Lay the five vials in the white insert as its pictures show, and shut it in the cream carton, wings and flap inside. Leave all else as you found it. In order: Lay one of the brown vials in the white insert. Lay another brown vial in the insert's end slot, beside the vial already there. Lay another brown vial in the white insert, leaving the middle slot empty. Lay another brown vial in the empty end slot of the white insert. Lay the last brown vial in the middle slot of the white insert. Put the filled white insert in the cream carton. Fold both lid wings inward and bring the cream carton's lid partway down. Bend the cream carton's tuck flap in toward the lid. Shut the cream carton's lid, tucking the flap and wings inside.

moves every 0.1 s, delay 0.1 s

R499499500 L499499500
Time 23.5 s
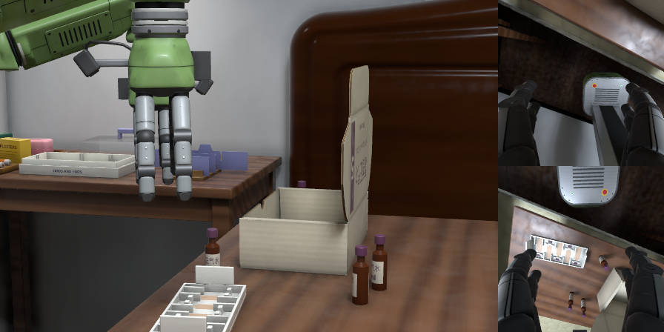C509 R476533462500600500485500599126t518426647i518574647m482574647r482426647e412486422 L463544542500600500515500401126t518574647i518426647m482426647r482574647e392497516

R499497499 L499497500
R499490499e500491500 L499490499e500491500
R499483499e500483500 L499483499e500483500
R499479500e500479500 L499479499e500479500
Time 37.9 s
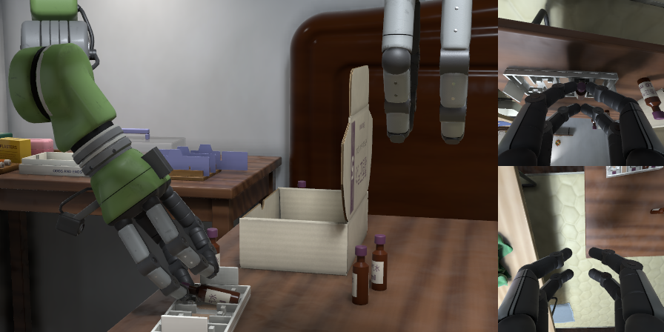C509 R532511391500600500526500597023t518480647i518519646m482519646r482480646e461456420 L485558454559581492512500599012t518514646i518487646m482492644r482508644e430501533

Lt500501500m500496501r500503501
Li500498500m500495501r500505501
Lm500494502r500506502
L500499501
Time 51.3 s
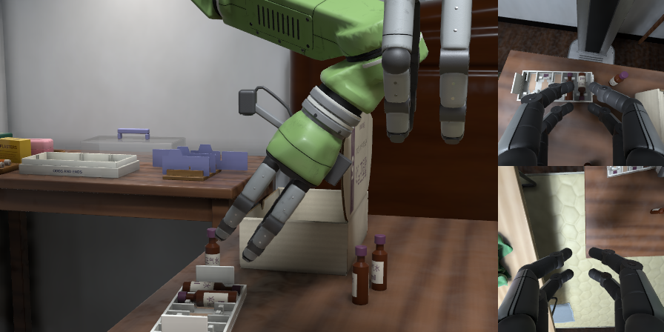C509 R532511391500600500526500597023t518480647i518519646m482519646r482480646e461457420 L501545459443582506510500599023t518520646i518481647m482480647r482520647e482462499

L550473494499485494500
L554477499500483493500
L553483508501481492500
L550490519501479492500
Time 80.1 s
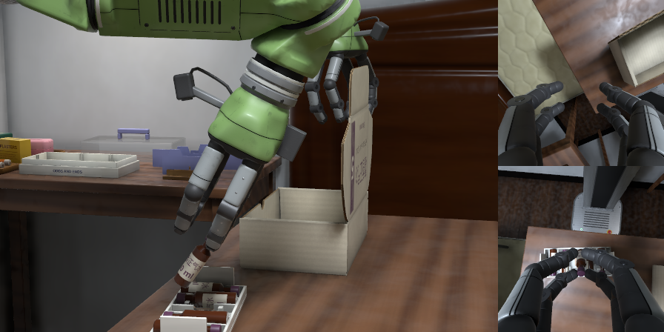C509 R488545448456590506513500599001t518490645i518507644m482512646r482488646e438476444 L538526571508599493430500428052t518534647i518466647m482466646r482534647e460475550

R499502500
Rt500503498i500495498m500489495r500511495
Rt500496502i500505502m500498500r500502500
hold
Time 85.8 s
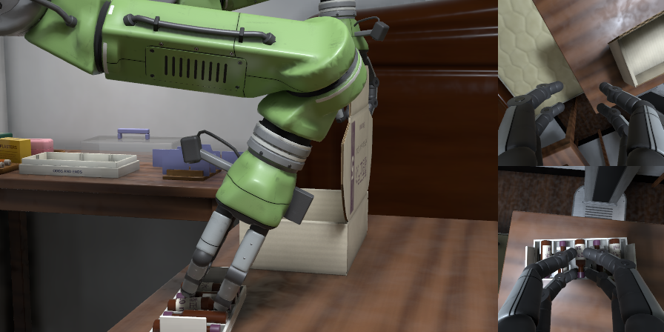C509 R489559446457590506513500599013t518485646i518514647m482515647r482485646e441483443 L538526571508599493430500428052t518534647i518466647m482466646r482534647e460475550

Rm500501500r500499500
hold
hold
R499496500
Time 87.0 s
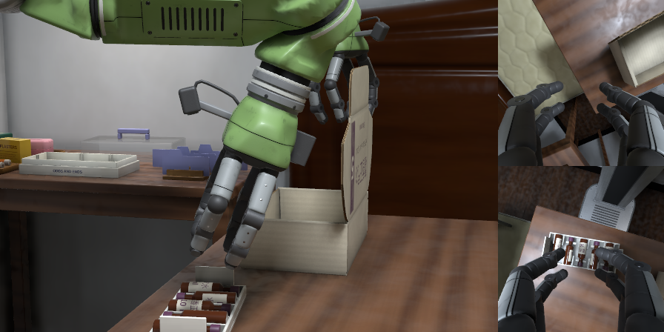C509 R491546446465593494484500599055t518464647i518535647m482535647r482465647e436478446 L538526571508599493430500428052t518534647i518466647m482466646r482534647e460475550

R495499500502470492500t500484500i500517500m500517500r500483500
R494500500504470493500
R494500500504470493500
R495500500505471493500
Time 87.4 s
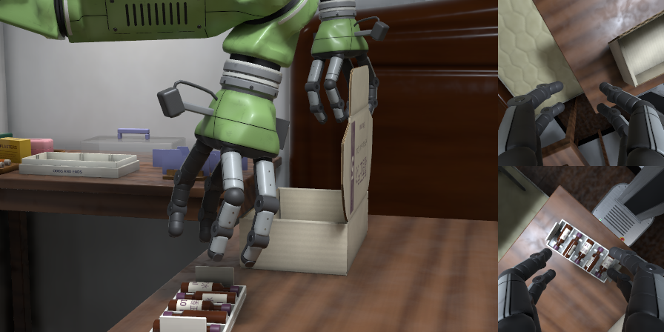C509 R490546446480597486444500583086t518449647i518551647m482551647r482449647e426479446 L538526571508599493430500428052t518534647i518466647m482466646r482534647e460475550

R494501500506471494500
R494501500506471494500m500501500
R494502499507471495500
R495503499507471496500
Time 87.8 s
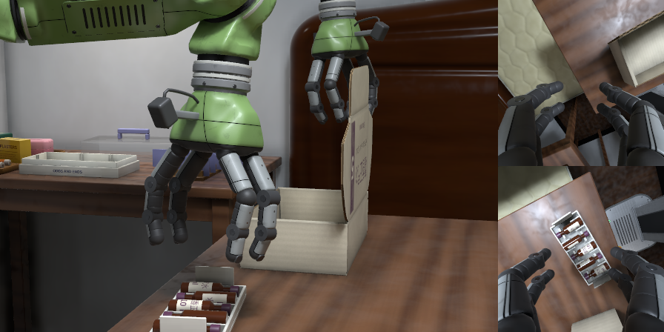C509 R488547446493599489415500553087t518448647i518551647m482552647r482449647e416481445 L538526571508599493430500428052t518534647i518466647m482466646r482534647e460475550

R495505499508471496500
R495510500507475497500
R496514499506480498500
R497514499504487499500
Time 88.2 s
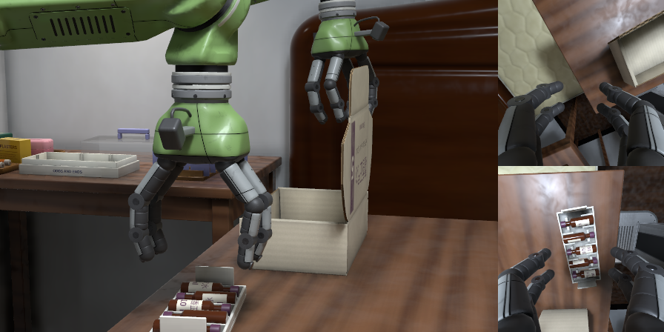C509 R487551446499600498402499519087t518448647i518552647m482552647r482449647e411482444 L537526571508599493430500428052t518534647i518466647m482466646r482534647e460475550

R498510499502493499500
R499506500
hold
hold
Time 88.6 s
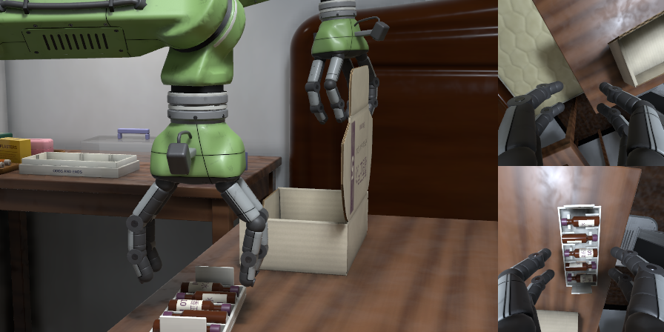C509 R487554446500600500401500513087t518448647i518552647m482552647r482449647e410483444 L538526571508599493430500428052t518534647i518466647m482466646r482534647e460475550

hold
R499505499
R499511499
R499518499
R499521500t500503500i500497500m500498500r500503500
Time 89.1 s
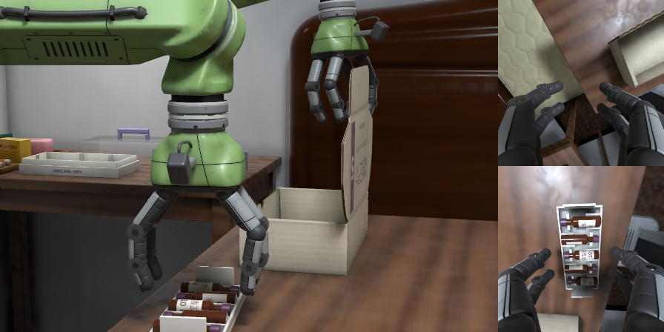C509 R487558446500600500401500513087t518448647i518552647m482552647r482449647e411484444 L538526571508599493430500428052t518534647i518466647m482466646r482534647e460475550

R499519500t500509500i500492500m500492500r500508500
R499512500t500512500i500488500m500488500r500512500
R499506499i500490500m500489500r500510500
Rt500505500i500495500m500495500r500505500
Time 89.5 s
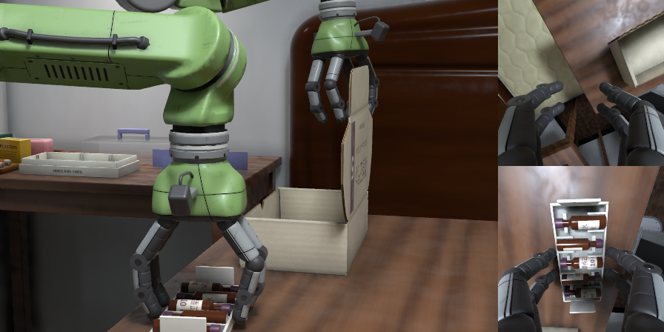C509 R487563446500600500401500513069t518458647i518543647m482543647r482458647e411486444 L538526571508599493430500428052t518534647i518466647m482466646r482534647e460475550

Rt500495500i500496500
Rt500500499i500489499m500489499r500510499
Rt500506499i500483498m500483498r500517498
Rt500508499i500482497m500482497r500519497
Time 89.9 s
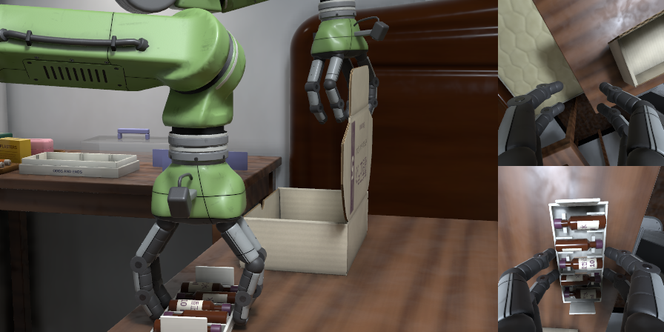C509 R487564446500600500401500513068t518457646i518540646m482541646r482458647e411486444 L538526571508599493430500428052t518534647i518466647m482466646r482534647e460475550

R499499500i500483498m500483498
R499493502i500484498m500484498
R500486507
R502476516501500499500
R503469524501501500500
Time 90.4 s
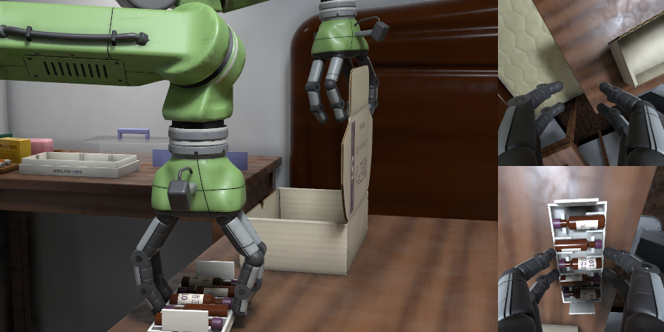C509 R487560448500600500401500513067t518457646i518540646m482540646r482458647e411485445 L538526571508599493430500428052t518534647i518466647m482466646r482534647e460475550

R505467533501502500500
R508469539501502500500
R510473544501502500500
R512477545501502500500
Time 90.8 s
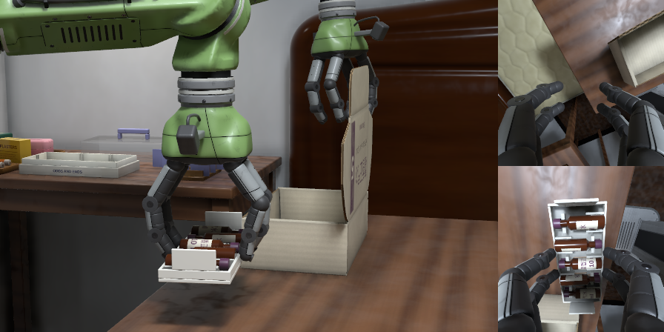C509 R490548462501600501401500516067t518457646i518540646m482540646r482458646e415482447 L537526571508599493430500428052t518534647i518466647m482466646r482534647e460475550

R515481546501503500500
R517485546501503500500
R519488546
R520490545500502500500
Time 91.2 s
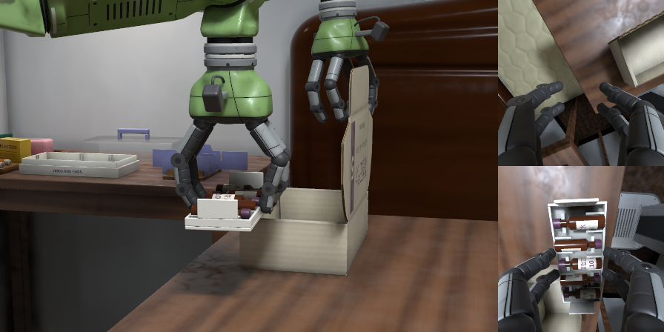C509 R496541481500600501402500519067t518457646i518540646m482540646r482458647e426480454 L538526571508599493430500428052t518534647i518466647m482466646r482534647e460475550

R522493545500503500500
R523496545e534487526
R525499544500502499500
R525501542501502499500
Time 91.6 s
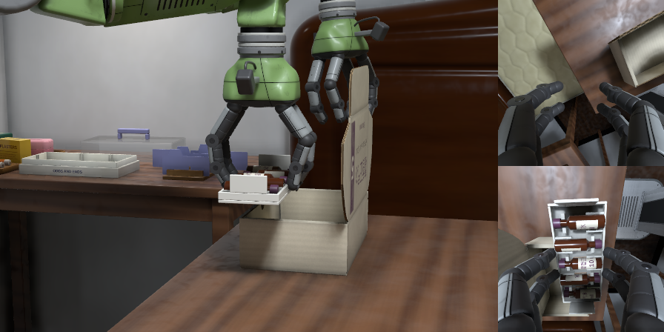C509 R506539500500600500403500522067t518457646i518540646m482540646r482458647e440475465 L538526571508599493430500428052t518534647i518466647m482466646r482534647e460474550

R522505535501502499500
R519508528
R512508518
R507506509
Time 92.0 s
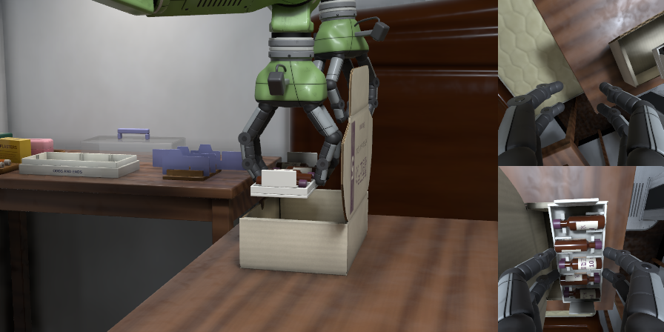C509 R515541515500600500403500525067t518457646i518540646m482540646r482458647e450471474 L538526571508599493430500428052t518534647i518466647m482466646r482534647e460474550

R502504502
R500501500
hold
hold
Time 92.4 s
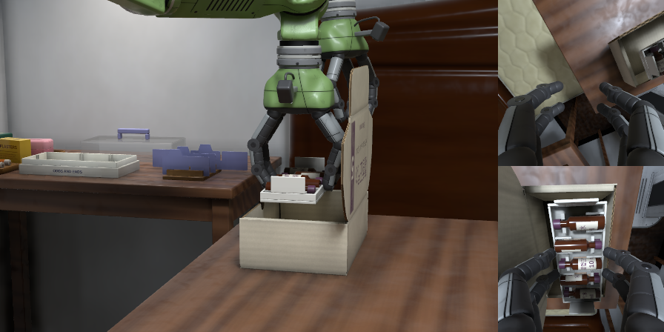C509 R516543516500600500403500524067t518457646i518540646m482540646r482458646e451471475 L538526571508599493430500428052t518534647i518466647m482466646r482534647e460474550

R502504498
R504509497
R506515496500501500500
R506519496
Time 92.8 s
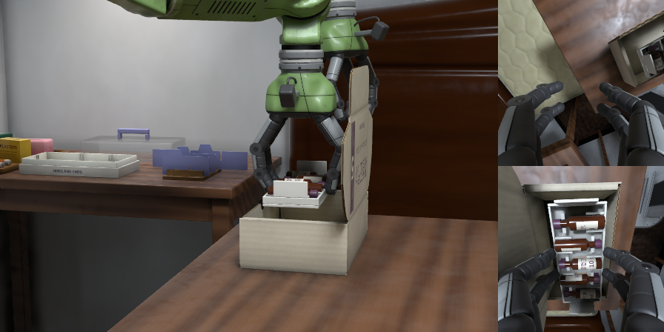C509 R517546516500600500403500525067t518457646i518540646m482540646r482458647e453471475 L538526571508599493430500428052t518534647i518466647m482466646r482534647e460474550

R505521497
R503521498
R501520499
R499520499
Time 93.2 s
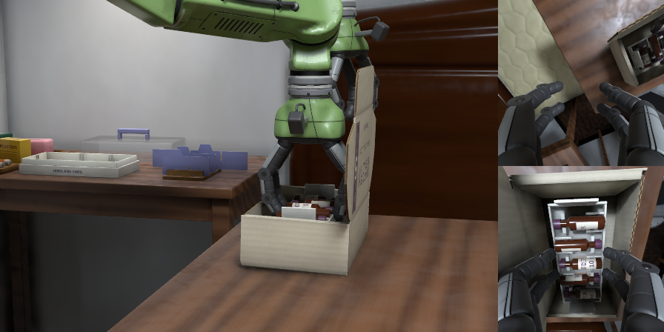C509 R520555515500600500403500525067t518457646i518540646m482540646r482458647e456472476 L538526571508599493430500428052t518534647i518466647m482466646r482534647e460474550

R498517499
R497515499
R498510500
R498507500500500500500t500506500i500488499m500488499r500514499
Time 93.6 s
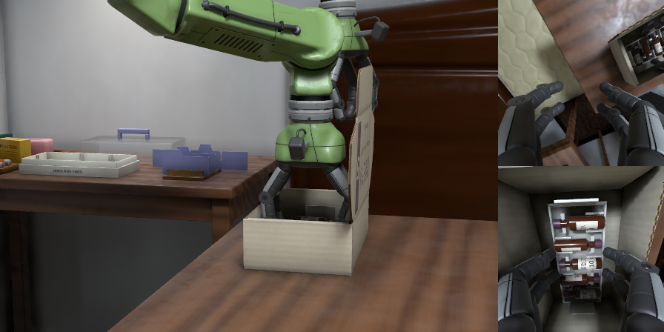C509 R520562515500600500403500525067t518457646i518540646m482540646r482458646e458472477 L538526571508599493430500428052t518534647i518466647m482466646r482534647e460474550

Rt500502500i500496500m500496500r500505500
Rt500499500i500501500m500501500r500499500
Rt500499500i500501500m500501500r500499500
Rt500498500i500502500m500502500r500498500
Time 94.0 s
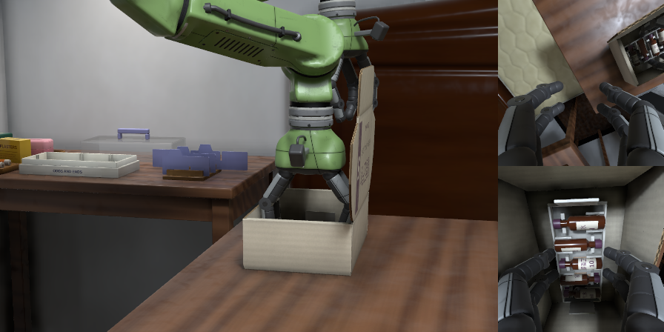C509 R520563515500600500403500525070t518455647i518541647m482542646r482456647e458472478 L538526571508599493430500428052t518534647i518466647m482466646r482534647e460474550

Rt500498500
R498500499
R498496499t500498500i500502500
R498490499
R499480499i500502499
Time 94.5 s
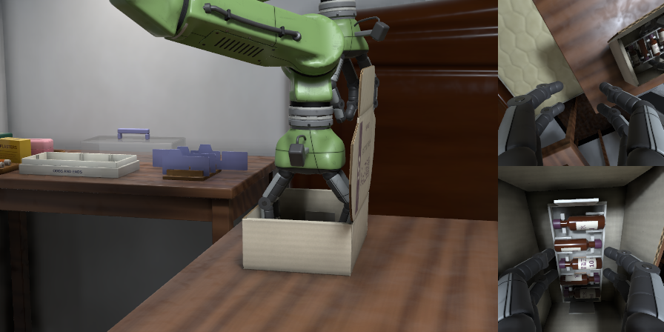C509 R520562515500600500403500525073t518454647i518542647m482543647r482455647e457472477 L538526571508599493430500428052t518534647i518466647m482466646r482534647e460474550

R498472499t500499499
R497466499
R495465500t500501500i500501500m500502500
R493470501t500502500i500502500
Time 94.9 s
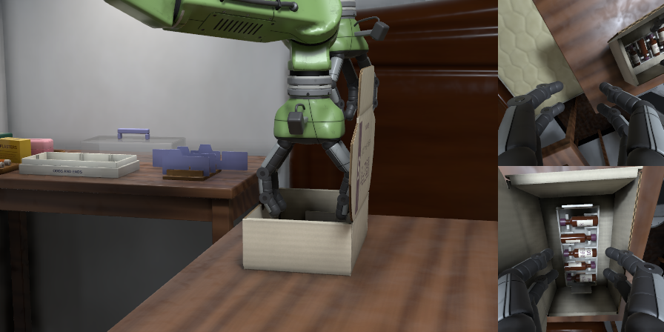C509 R519549515500600500403500525075t518453646i518544646m482543647r482455647e454472475 L537526571508599493430500428052t518534647i518466647m482466646r482534647e460474550

R492478501i500501501
R494488500t500501500
hold
hold
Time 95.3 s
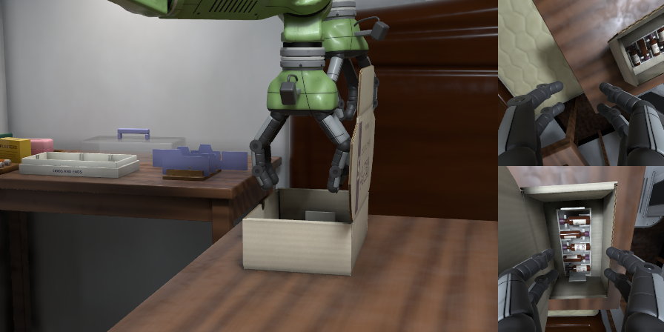C509 R517543516500600500403500525075t518455646i518545647m482545647r482455647e452471475 L538526571508599493430500428052t518534647i518466647m482466646r482534647e460474550

hold
R497493494t500506500i500495500m500494500r500506500 L499498496
R494486487t500512500i500489500m500489500r500511500 L500497491499499500500
R490477476501500500500t500512500i500488500m500488500r500512500 L501496485499499501500
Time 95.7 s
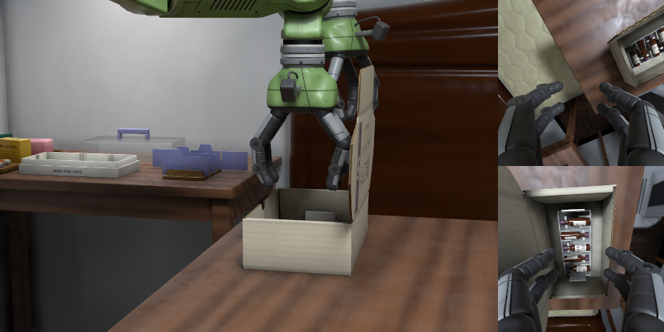C509 R517541514500600500403500525064t518461646i518540647m482540647r482460647e450471473 L538526570508599492431500428052t518534647i518466647m482466646r482534647e460474550

R487471465502500500500t500512500i500488500m500488500r500512500 L503495480498500502500
R487467457503500500500t500511500i500488500m500488500r500512500 L504496476497500503500
R489466453504500501500t500511500i500488500m500488500r500512500 L505498475496499504500
R496466452504500501500t500501500i500497499m500498499r500502499 L505500475495499505500
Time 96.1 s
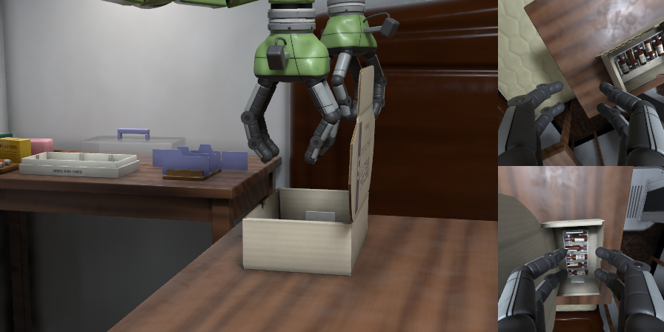C509 R512528498501600505403499525034t518476646i518526647m482525647r482474647e442472462 L540525561504599488431494428052t518534647i518466647m482466646r482534647e463472548

R505467454504500501500t500505499i500492498m500492498r500508498 L506501476495499505500
R519471461503499501500t500504500i500495500m500496500r500504500 L505502478495499505500
R530477469503499501500i500496501m500497501 L503502480496499504500
R536486480502498501500t500500501i500499500m500500501e533476495 L501503483497499503500e505499498
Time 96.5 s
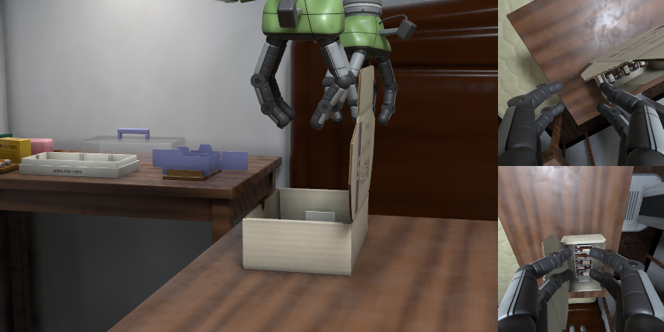C509 R517517483500600510403498525024t518480646i518520646m482520646r482479646e442469456 L542525552497598482433485427052t518534647i518466647m482466646r482534647e467469548

R535495489502498501500t500505499i500492498m500492498r500508498 L499503486
R525500495t500501499i500497499m500498499r500502499 L498501491499500500500
R513503498t500500501i500501500m500500501r500500501 L497501494499500500500
R503502500t500498501i500504501m500503501
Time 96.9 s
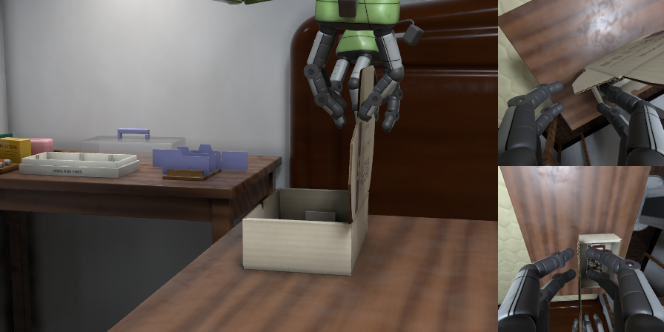C509 R530516479498599512403495523018t518482646i518516645m482517646r482483646e456461455 L542527547496598480434482427052t518534647i518466647m482466646r482534647e468469546

R499501500
hold
hold
R499504499 L498499496500498501500
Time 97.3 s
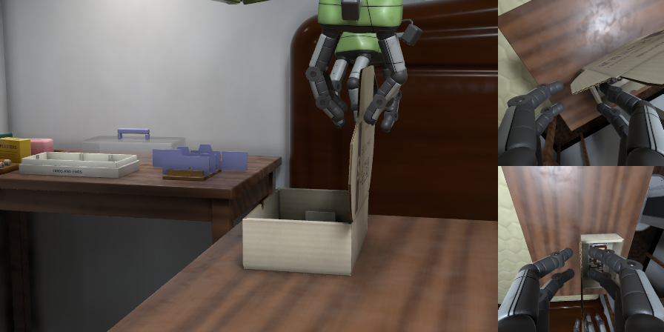C509 R530516479498599512403496523022t518481647i518519646m482519646r482481647e456461455 L542527547496598480434482427052t518534647i518466647m482466646r482534647e468469546

R499510499t500503500i500498501m500498501r500504500 L497499492500495501500
R498517499501499500500t500505500i500496501m500496501r500506500 L495499488500491502500
R498520499t500505500i500495500m500495500r500506500 L494498485501489502500
R498518499t500505500i500494500m500494500r500506500 L494498486501490502500
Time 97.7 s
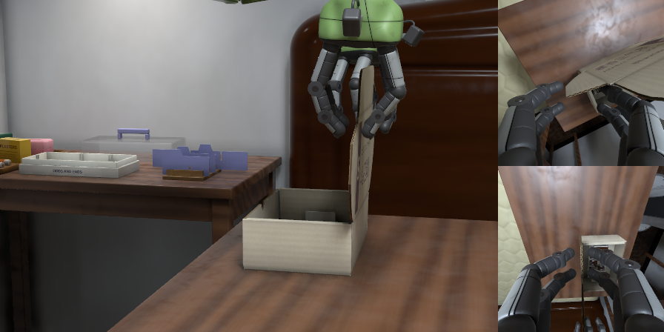C509 R530522479498599513403495522015t518485647i518516647m482516647r482486647e456464455 L541527543495598480443481420052t518534647i518466647m482466646r482534647e467469545

R498514499500500499500t500505500i500494500m500494500r500506500 L495499490500492502500
R498507500t500505500i500494500m500494500r500506500 L497499495
R498502500500501499500t500505500i500494500m500494500r500506500 L498499498500498501500
R497499500500505500500t500505500i500494500m500494500 L498499499501495501500
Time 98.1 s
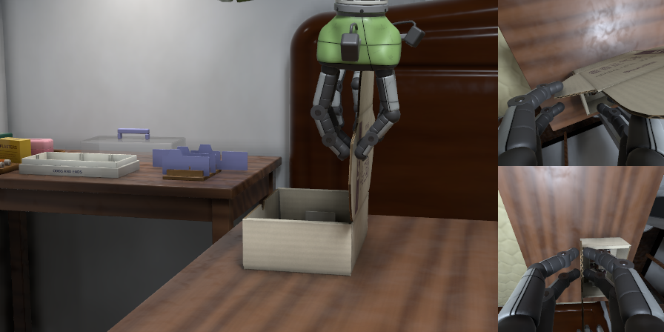C509 R530526479499599513403496522003t518491647i518510647m482510647r482492647e455466455 L540526540495598479449480416052t518534647i518466647m482466646r482534647e466468544

R495499500500511500500t500501499i500496498m500496498r500504498 L496498498501489502500
R492499502499521500500t500505497i500491495m500490495r500510495 L493498497501483503500
R491499503499530500500t500510495i500486493m500485492r500516492 L491497496501479504500
R490499505499536501500t500512494i500486493m500483491r500517491 L489497495501477505500
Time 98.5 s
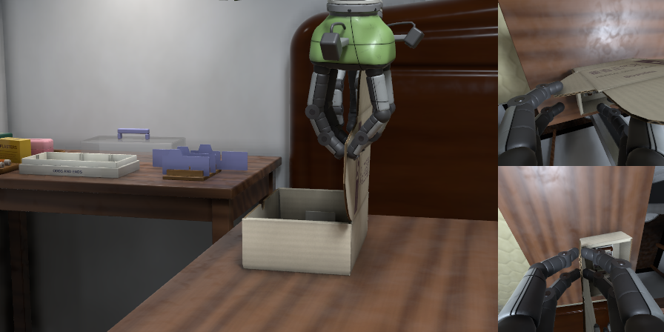C509 R528526480502599512412496548000t518492647i518506646m482508647r482494647e451470455 L538526539495598480469479407052t518534647i518465647m482466646r482534647e464467543

R490498507499538501500 L488497494501478505500i500501500
R490499508499538501500 L489498493501480504500e492502497
R492499509499539500500t500511495e493505506 L489499492501482504500e492507497
R494499510498539500500e496499504 L489499490501484504500i500503500e492509497
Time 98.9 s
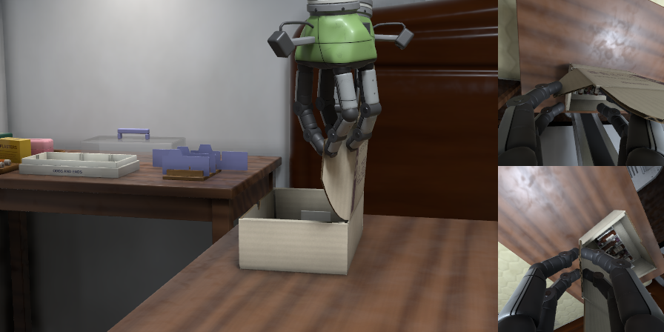C509 R525526483506600507450497586000t518492646i518506646m482508647r482494647e447474457 L534526537495598480499480402053t518533647i518464647m482466646r482534647e460467542

R496498511499539501500e499495505 L490498488500487503500e493506497
R497498511499538501500 L489499488499495502500e492505497
R498498511499538500500e503500505 L487498489496504500500i500504499e492504499
R499499510499533499500 L486498492493516498500i500505499
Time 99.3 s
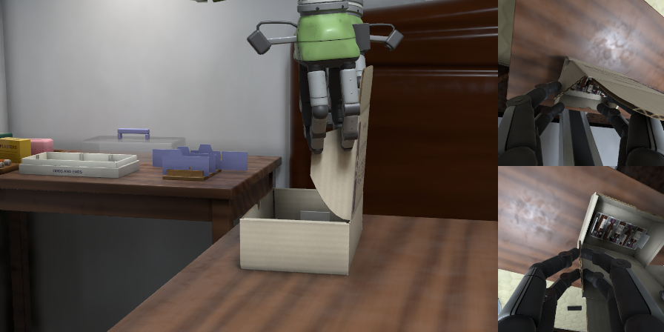C509 R524526487508600501502499600000t518492646i518506646m482508646r482494647e447473460 L530525533495597477507478403055t518534647i518463647m482466646r482534647e456470541

R498499509499527498500 L484498496489524496500i500506499
R494500507498517494500 L483500502487528494500i500507499
R489502505497509489500e491506501 L482503507486529493500e494510507
R484505504497503485500 L481506510486528492500i500507499
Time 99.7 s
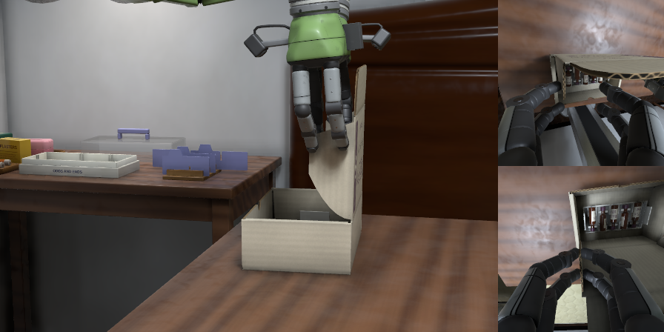C509 R522527490515599495529500596000t518492646i518506646m482508646r482494647e443475462 L523525533492593464470463412053t518534647i518465647m482466646r482534647e452472543

R481507503496501481500 L480509512486527491500
R480509503496500480500 L480512512485526490500
R481510504495500480500 L482514512485525489500
R483512503495500481500 L485516512485524489500
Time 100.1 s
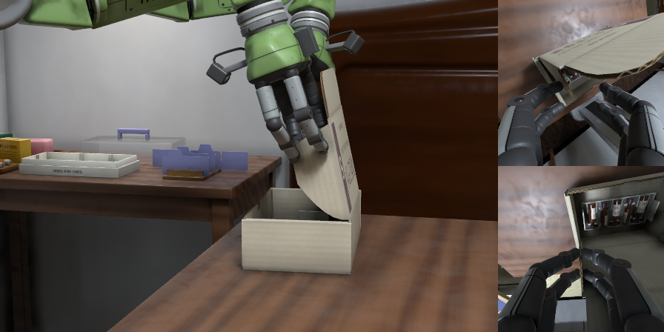C509 R516530492540591490530498595000t518492646i518506646m482508646r482494647e426484458 L516530538489585449436454438051t518534647i518467646m482466646r482534647e450476546

R484514503495499481500 L487517512486523488500
R485515504496499480500 L488518510487520489500i500504500
R485516504495500480500 L489517509489516490500
R486517503495500480500 L495510512494510494500i500503500
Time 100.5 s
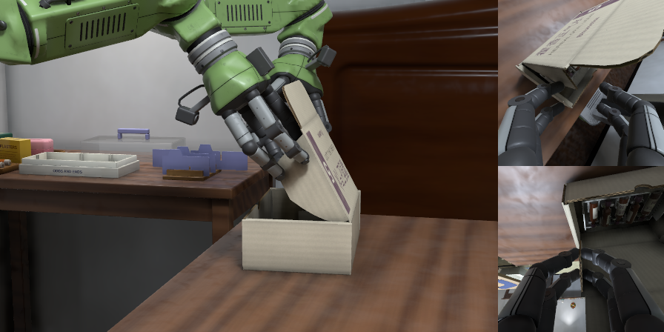C509 R510535493563576484529496596000t518492646i518506646m482508646r482494647e412492452 L511537542485577437415458468050t518534647i518468646m482466646r482534647e451480550

R487518502495500481500t500511494i500488494 L501501518499503498500
R489518502495500481500 L506493529504496502500i500501500e514484513
R491517501495499482500 L509489536507490506500i500499500
R493514501496499486500 L514485534512484510500i500497500
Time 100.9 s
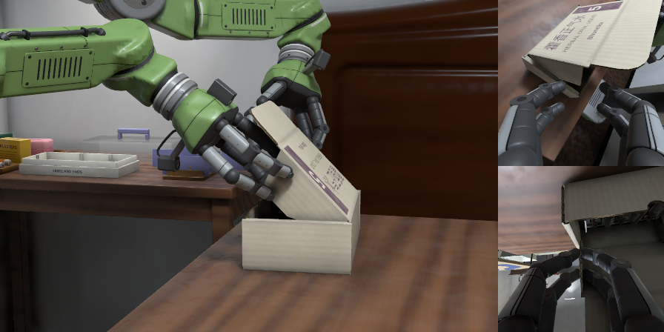C509 R507540494579559480528494596000t518493646i518506646m482508646r482494647e407495449 L512536551486577438415458467048t518534647i518470646m482466646r482534647e454478553

R495511500498500491500 L518484524516479513500
R498505500499500495500 L524483507518476515500i500497500
L528485492519474515500
R499501499 L531487485519474515500
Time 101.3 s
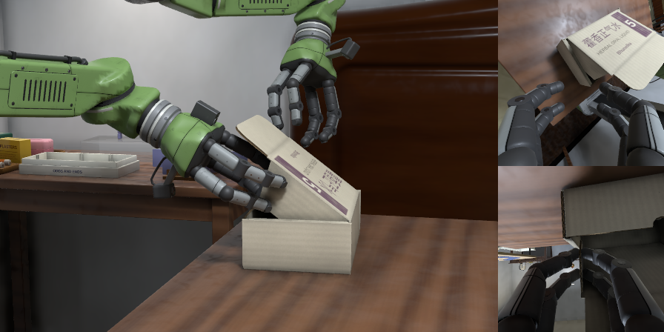C509 R506543494585548480527494596000t518493646i518506646m482508646r482494647e406497447 L523530558486588454444455431052t518534647i518466646m482466646r482534647e462469555

L530487485518475515500
L525489488515479512500
L518492491511484509500e518493494
L509495495506491504500
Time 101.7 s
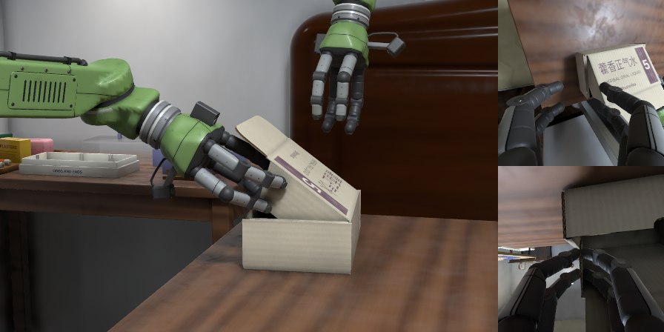C509 R506543494585549480526494596000t518493646i518506646m482508646r482494646e406497447 L533526554481593468476464410052t518534647i518466646m482466646r482534647e471463552

L502497498502497501500
hold
hold
hold
